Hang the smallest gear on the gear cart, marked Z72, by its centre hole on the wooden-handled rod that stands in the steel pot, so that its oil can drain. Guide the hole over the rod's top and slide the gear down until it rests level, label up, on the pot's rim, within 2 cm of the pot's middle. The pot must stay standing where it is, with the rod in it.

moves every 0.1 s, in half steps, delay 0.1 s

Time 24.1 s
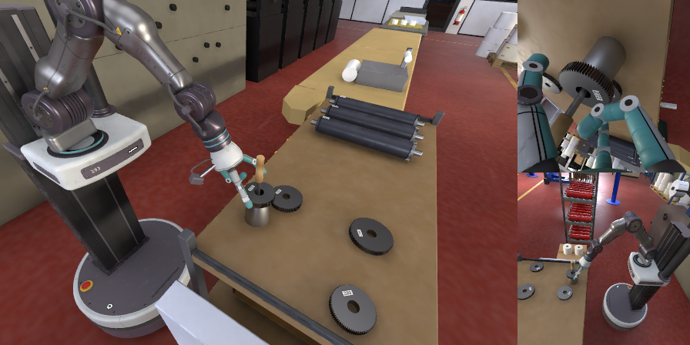C540 R494601355542590488481522596089t500432623i485491580m441534623e426514374

R472458505504500516500
R484474502502500510500
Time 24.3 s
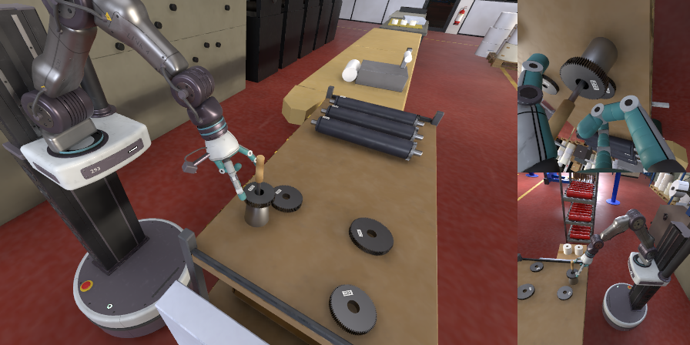C540 R489594356534594490479518596089t500432623i485491580m441534623e422511375

R494490500
hold
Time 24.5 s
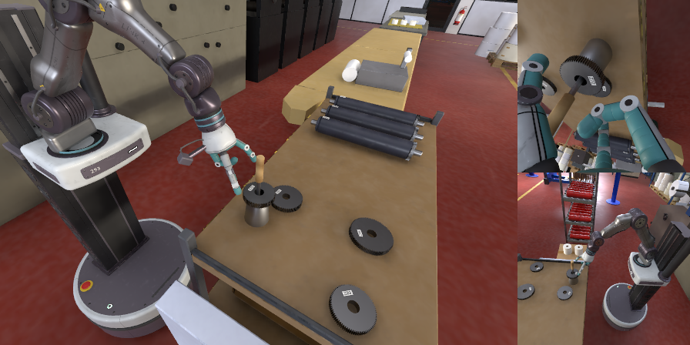C540 R488592356532594491478517596089t500432623i485491580m441534623e422510376

hold
hold
R486468502501500506500t500505500i508505520m506497500
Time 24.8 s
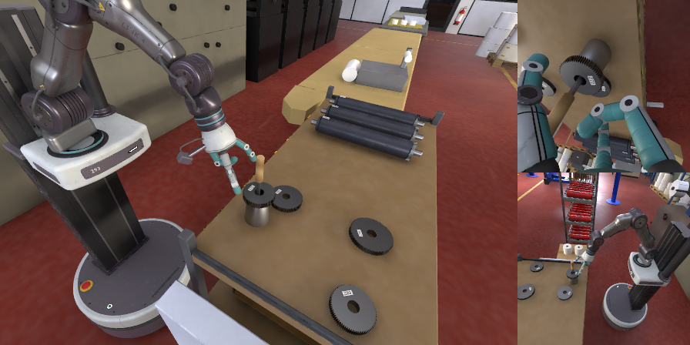C540 R488592356531595491478516596089t500432623i485491580m441534623e422510376

R472438505503500514500t500499500i546527547m499500500
R470434506503500514500t500498500i568539541m498501500
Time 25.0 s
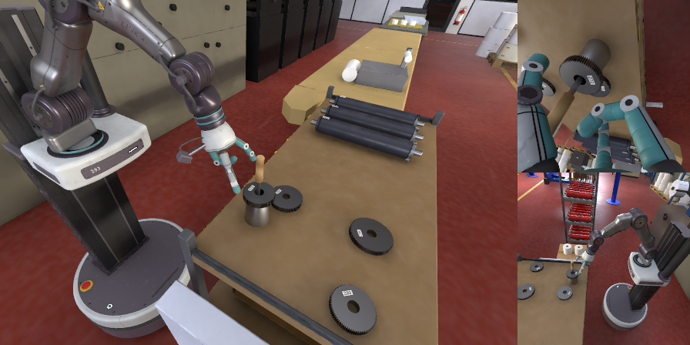C540 R487590356530595491478516596086t500433623i486492584m442533623e421509376

R476448504503500512500i561535522
R486470503i542524499
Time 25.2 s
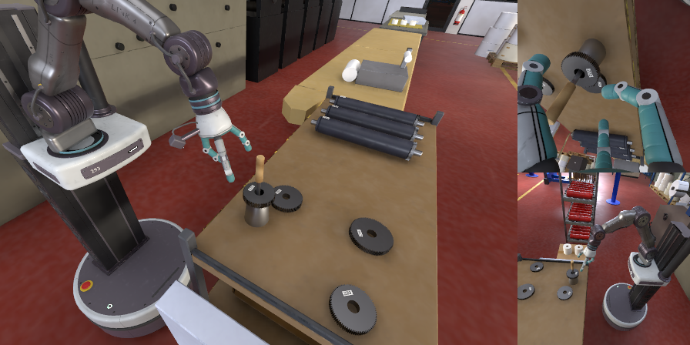C540 R484582357525597493477513597091t500432623i518510624m441534623e418507377

hold
R500498498
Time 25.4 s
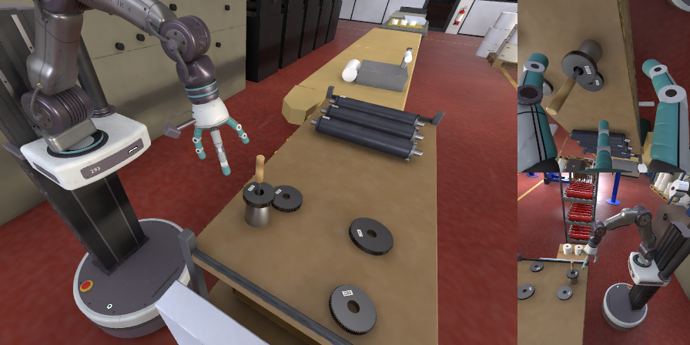C540 R482579358522597493477512597117t500431623i551529626m440535623e417507377

hold
hold
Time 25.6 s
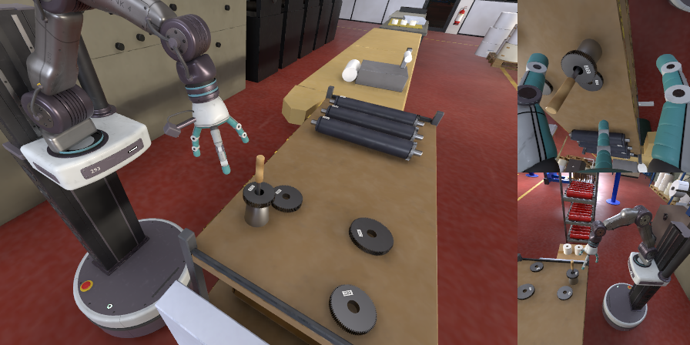C540 R482579358522597494477512597119t500431623i558534624m440534623e417507377

R498500499
hold
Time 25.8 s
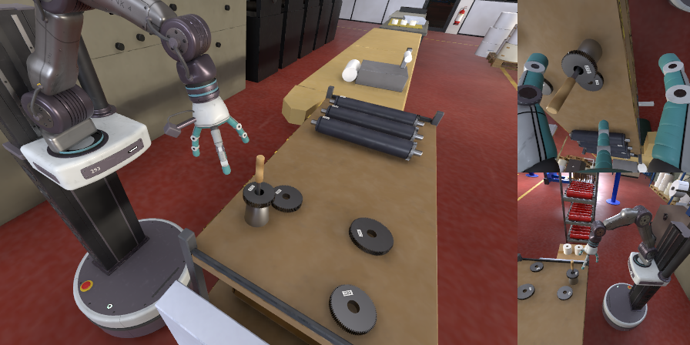C540 R482578358522597494477512597119t500431623i559534623m440534623e417507377

hold
hold
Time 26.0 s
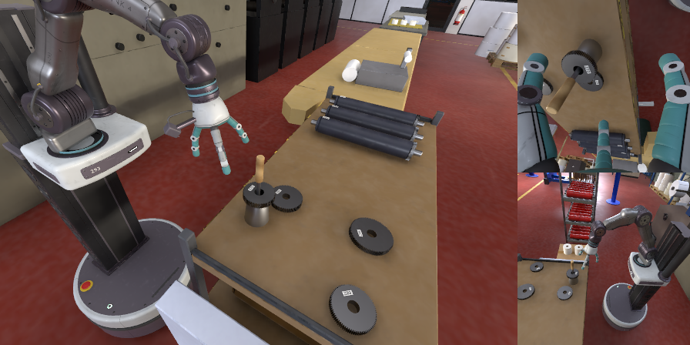C540 R482579358522597494477512597119t500431623i559534623m440534623e417507377

hold
hold
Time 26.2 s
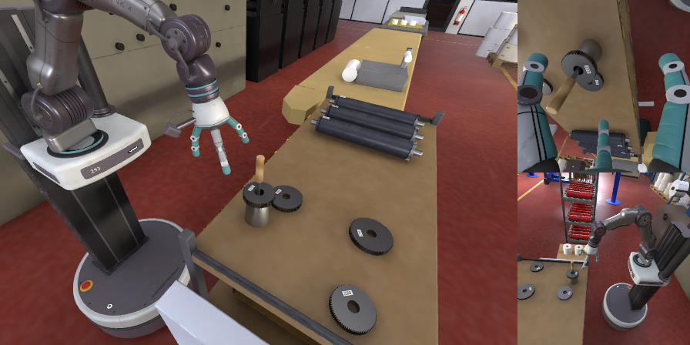C540 R482579358522597494477512597119t500431623i559534623m440534623e417507377

hold
hold
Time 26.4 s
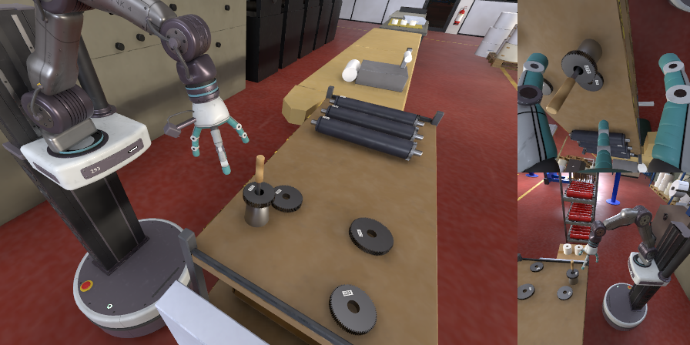C540 R482579358522597494477512597119t500431623i559534623m440534623e417507377

done
